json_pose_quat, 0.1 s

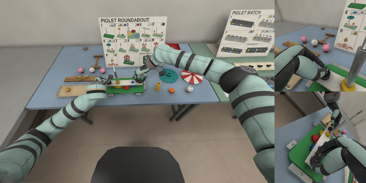R 551 -9 55, 0 0 -100, -4 100 0, 20, tips 12 23 104, 20 55 105, 5 55 105. L 541 188 58, 57 -36 -74, -54 -84 -1, 0, tips 18 -35 101, 13 -52 105, 5 -37 62. Base. Head 1 46. Camera 170 3 518, 54 1 -84, 2 -100 0
{"right": {"position": [0.551, -0.009, 0.055], "rotation": [0.001, 0.018, -1.000, -0.002], "gripper": 0.020, "thumb": [0.012, 0.023, 0.104], "index": [0.020, 0.055, 0.105], "middle": [0.005, 0.055, 0.105]}, "left": {"position": [0.541, 0.188, 0.058], "rotation": [0.098, 0.895, -0.262, 0.349], "gripper": 0.000, "thumb": [0.018, -0.035, 0.101], "index": [0.013, -0.052, 0.105], "middle": [0.005, -0.037, 0.062]}, "base": [0.000, 0.000, 0.000], "head": [0.017, 0.803]}

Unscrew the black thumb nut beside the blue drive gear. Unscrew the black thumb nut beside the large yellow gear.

{"right": {"position": [0.550, -0.009, 0.055], "gripper": 0.005, "thumb": [0.014, 0.038, 0.100], "index": [0.019, 0.049, 0.103], "middle": [0.005, 0.049, 0.103]}, "left": {"position": [0.539, 0.184, 0.058], "rotation": [0.099, 0.896, -0.273, 0.338], "gripper": 0.030, "thumb": [0.003, -0.001, 0.103], "index": [0.013, -0.060, 0.105]}}
